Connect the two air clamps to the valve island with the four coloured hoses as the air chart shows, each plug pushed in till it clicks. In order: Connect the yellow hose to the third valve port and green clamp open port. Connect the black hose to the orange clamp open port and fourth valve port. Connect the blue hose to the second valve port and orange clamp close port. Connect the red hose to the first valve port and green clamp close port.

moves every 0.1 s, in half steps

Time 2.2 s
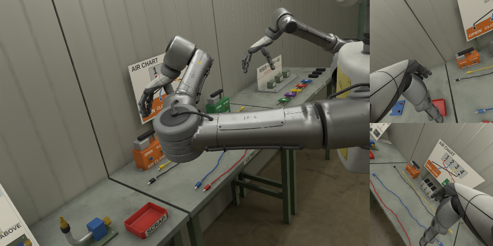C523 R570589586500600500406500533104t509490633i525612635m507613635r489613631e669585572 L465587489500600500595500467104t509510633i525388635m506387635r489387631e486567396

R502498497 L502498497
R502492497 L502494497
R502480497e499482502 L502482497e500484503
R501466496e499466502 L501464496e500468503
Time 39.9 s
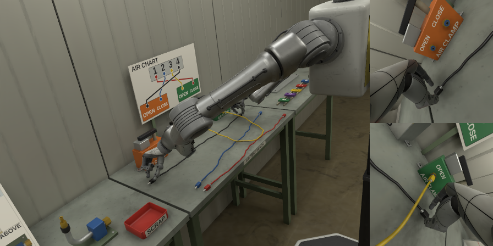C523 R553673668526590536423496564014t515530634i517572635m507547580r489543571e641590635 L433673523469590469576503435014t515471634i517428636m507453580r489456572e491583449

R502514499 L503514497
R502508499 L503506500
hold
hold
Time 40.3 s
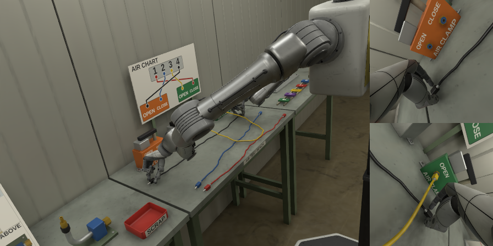C523 R553676668525590536423496564014t515530634i517572635m507547580r489543571e640591635 L433675523469590469576504435014t515471634i517428636m507453580r489456572e492584449

hold
Rt500502500i499497500 L502498499t501496500i500505500
Rt501504500i500496500 Lt501495500i500506500
Ri500496500 Lt501495500i500507500
Rt500503500i500495500 Lt501495500i501507500
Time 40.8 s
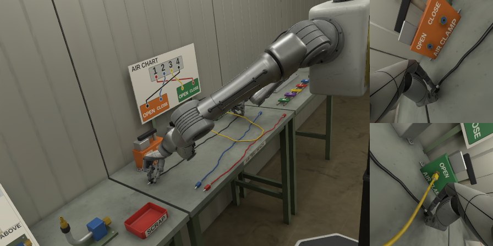C523 R553676668525590536423496564008t516533634i517568635m507547580r489543571e641591635 L433675523469590469576504435005t516465634i517434636m507453581r489456572e492584449

Rt500503500i500495500 Lt501496500i501507500
Ri500495500 Lt501496500i501503500
Rt501503501i501495500 Lt501487495i502515494m500500498r500500499
Rt500504499i501494498 Lt503473488i505529486m500500496r500500497
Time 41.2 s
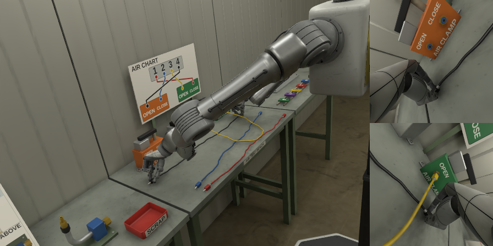C523 R553676668525590536423496564004t516535635i517563636m507547580r489543571e641591635 L433675523469590469576504435002t516464634i517438636m507453579r489456571e492584449

Rt502519493i504480492m500500497r500500498 Lt505462481i508538478
Rt503532485i506469483r500500497 Lt505462482i508536480m500500496r500500497
Rt505537482i507466481m500500496r500500497 Lt504463482m500500497r500500497
Rt504536483i506465480m500500497r500500497 Lt505463482m500500497r500500497
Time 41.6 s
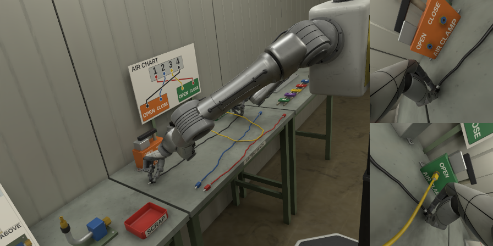C523 R553676668525590536423496564001t516537633i518561635m507547577r489543568e641591635 L433676523469590469576504435001t516463634i517439635m507453575r489456567e492584449

Rt505536483m500500497r500500497 Lt505463482m500500497r500500497
Rt504536483m500500497r500500497 Lt505463482i508536479m500500497r500499497
Rt504536482m500500497r500501497 Lt505463482m500500497r500499497
R503488497t505536482i507466481m500500497r500501497 L503488500t505463482m500500497r500499497
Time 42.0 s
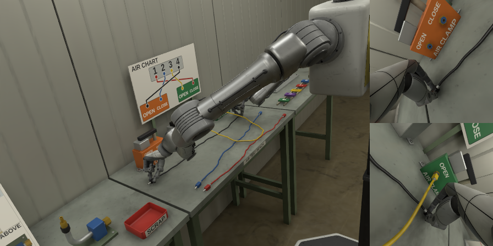C523 R553676668525590536423496564001t516537634i518561635m507548573r489544564e641591635 L433675523469590469576504435001t516463634i517439635m507453571r489455563e492584449

R505470496500498500500t505536482m500500497r500501497 L504470499500502500500t505463482m500500497r500499497e492478497
R506444495500496500500t504536483m500500497 L507444496t505463482m500499497e485460486
R509422492500494500500t504535483m500500497r500501498 L512422492500504500500t505463482r500499499e484448475
R529416475500492500500t504535483m500501498 L530416477500506500500t505463482e488442455
